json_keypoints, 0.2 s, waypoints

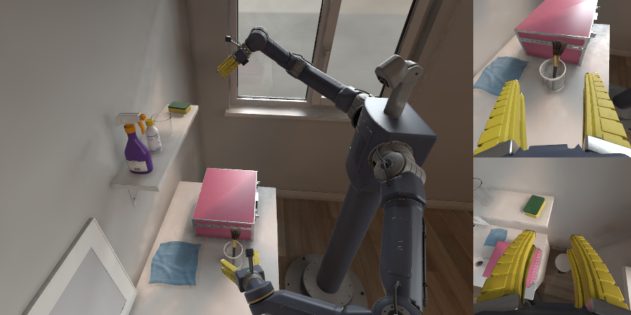R 732 -307 636, 73 20 -65, 17 -98 -11, 61. L 538 392 156, 38 -78 -50, -90 -44 0, 104. Camera 470 947 1069, 11 -79 -60, -99 -14 0
{"right": {"points": [644.3, -331.2, 713.6, 725.8, -267.7, 640.3, 739.2, -346.9, 631.2]}, "left": {"points": [492.4, 485.1, 216.3, 481.9, 364.7, 155.9, 593.7, 418.8, 156.3]}}

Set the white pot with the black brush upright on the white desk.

{"right": {"points": [644.5, -330.8, 713.6, 726.1, -267.7, 640.3, 739.3, -346.4, 631.3]}, "left": {"points": [492.8, 487.5, 218.7, 481.1, 366.9, 159.0, 593.2, 420.2, 158.3]}}
